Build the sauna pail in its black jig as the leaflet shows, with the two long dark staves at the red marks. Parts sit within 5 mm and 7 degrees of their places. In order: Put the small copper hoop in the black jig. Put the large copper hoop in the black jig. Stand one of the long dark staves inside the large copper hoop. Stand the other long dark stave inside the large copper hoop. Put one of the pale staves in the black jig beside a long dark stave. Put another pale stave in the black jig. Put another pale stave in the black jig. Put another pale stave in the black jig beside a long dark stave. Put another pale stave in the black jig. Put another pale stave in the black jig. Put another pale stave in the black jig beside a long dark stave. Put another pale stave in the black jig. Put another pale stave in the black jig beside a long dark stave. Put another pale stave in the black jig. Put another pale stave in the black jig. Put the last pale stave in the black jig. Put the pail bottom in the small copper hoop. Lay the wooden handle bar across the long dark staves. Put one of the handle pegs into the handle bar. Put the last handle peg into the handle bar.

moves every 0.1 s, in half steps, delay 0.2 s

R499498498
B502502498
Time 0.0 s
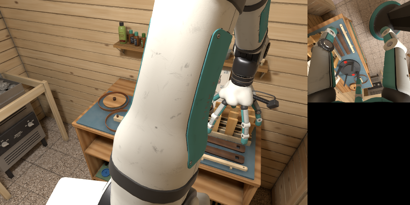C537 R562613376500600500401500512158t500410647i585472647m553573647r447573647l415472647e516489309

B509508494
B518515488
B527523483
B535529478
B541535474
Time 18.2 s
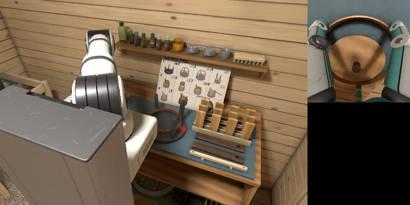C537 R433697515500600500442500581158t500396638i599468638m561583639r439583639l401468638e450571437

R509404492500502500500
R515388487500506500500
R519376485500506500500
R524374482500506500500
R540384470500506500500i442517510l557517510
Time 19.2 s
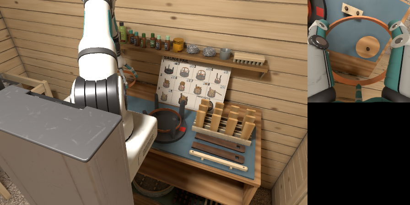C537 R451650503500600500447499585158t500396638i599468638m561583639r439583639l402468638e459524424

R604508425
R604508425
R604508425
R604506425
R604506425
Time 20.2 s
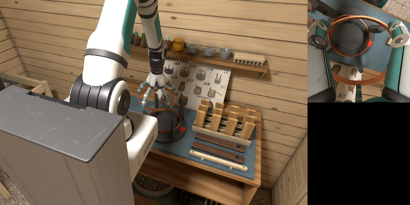C537 R507655462499600500447499585158t500396638i599468638m561583639r439583639l402468638e489508408

R522500483
R508498494
hold
hold
hold
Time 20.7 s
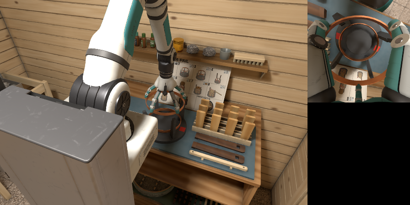C537 R513655458500600500447500585158t500396638i599468638m561583639r439583639l402468638e492507406

R501512497502502499500t500539511i441516510r533455510
R501526497
R501534497
R500534500
R500528500
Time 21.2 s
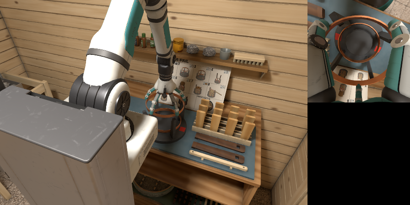C537 R513659458500600500448500586158t500396638i599468638m561583639r439583639l402468638e492509408

R501520497
hold
hold
Rt500540511m467456511l557515511
hold
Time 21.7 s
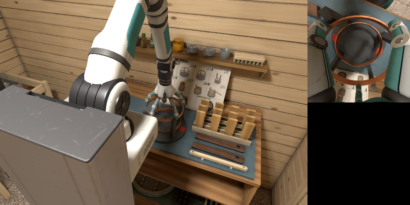C537 R513665458500600500448500585158t500396638i599468638m561583638r440583639l402468638e494513412

hold
R501502497t500524509i464509512m480474511r519473511l534508511
Rt500504502i494501503m497496503r503496503l506501503
Rt500499500i501500500m500501500r500501500l499500500
R501498497t500500499
Rt500500499i500500499m500500499r500500499l500500499
R501494497t500500499m500500499r500500499l500500499
R501482497t500497497i503499497m502502497r498502497l497499497
R501466497t500492494i508497495m505507495r495507495l492497495
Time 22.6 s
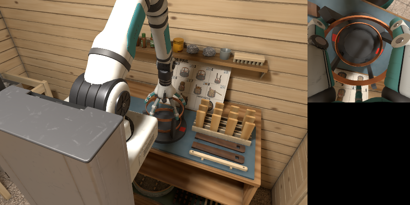C537 R513665458500600500448500585158t500394636i601467636m562585637r438585637l399467636e494513411

R501444497t500491493i511497493m506509493r493509493l490497493
R502430499t500492493m505508494r494508494l491497494
R502440499t500495496m503505496
R501458497
R501478497
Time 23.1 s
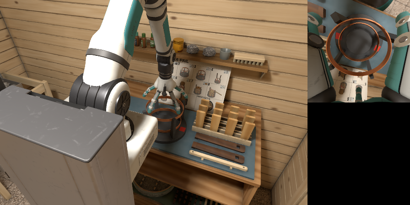C537 R513653458501600501448500585158t500384628i611464630m568593630r431594630l390464630e490505404

hold
hold
Rt500501500
Rt500504504m498497503r502497503
Rt500512510m493490509r508490509
Rt500520516i501499500m487482515r513482515l500500501
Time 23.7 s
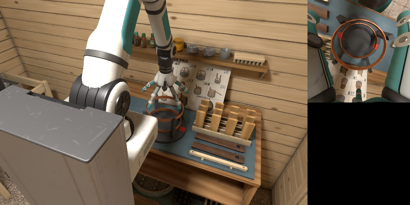C537 R513649458500600500448500585158t500384628i611464629m569595629r431595629l388463629e490504402

Rt500522515m486481514r514481514
Rt500516510m489486510r510486510l500500501
Rm494492505
hold
hold
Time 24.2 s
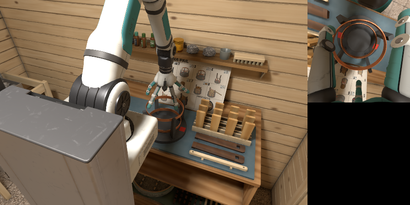C537 R513649458500600500448500585158t500409646i613463629m554574646r446574646l387463629e490504402

R501496497
R501488497e503490501
R501472497e501474502
R502456499e502460499
R502450499e501456497
R501450497e501456497
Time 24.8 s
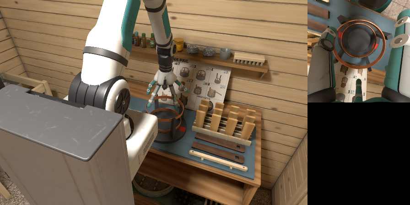C537 R513645458500600500448500585158t500410647i613463629m553573646r447573647l388463630e490498402

R501456497e501460502
R501470497e504468507
hold
hold
hold
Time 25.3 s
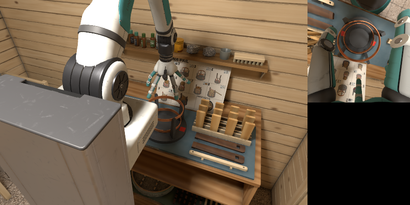C537 R513634458500600500448500585158t500410647i613463629m553573646r447573647l388463630e490489402

hold
hold
R507498493500504500500t500502500m498498500r502498500
R513500487500506500500t500506500m496495500r504495500
R518502480501508502500t500509500m495493500r505493500
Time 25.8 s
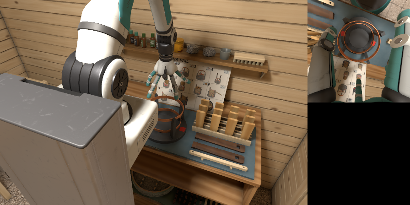C537 R513634458500600500448500586158t500410647i613463629m553573646r447573647l388463630e490489402

R525504473501510502500t500510500m494492500r506492500
R531506464500514500500t500509500m494491500r506492500
R539506457500516500500t500507500m494491500r506491500
R545508453500520500500t500506500m494491500r506491500
R550510449500522500500t500505500m494491500r506491500
